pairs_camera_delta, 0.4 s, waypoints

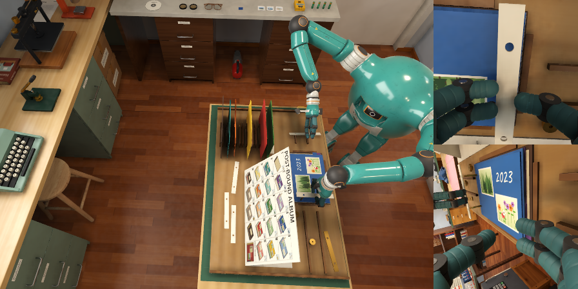R 459 -44 1284, -3 100 3, 5 -3 100, 20, tips 0 -19 145, 12 18 147, -12 18 147. L 437 225 1171, -1 48 88, -4 88 -48, 14, tips 0 16 130, 12 -14 131, -12 -15 131. Base. Camera 2002, 0 -48 -88

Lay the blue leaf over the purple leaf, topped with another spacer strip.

R: position x=+0 y=+0 z=+0 rotation rx=+0.2 ry=+0.1 rz=-0.1 grip=+1 thumb thumb_x=+0 thumb_y=+0 thumb_z=+0 index index_x=+0 index_y=+0 index_z=+0 middle middle_x=+0 middle_y=+1 middle_z=+0 | L: position x=-1 y=+11 z=+4 rotation rx=+0.0 ry=+0.3 rz=+0.5 grip=-14 thumb thumb_x=+0 thumb_y=-5 thumb_z=-3 index index_x=+0 index_y=+4 index_z=-2 middle middle_x=+0 middle_y=+4 middle_z=-2 | base forward=+0 left=+0 turn_left=+0.0
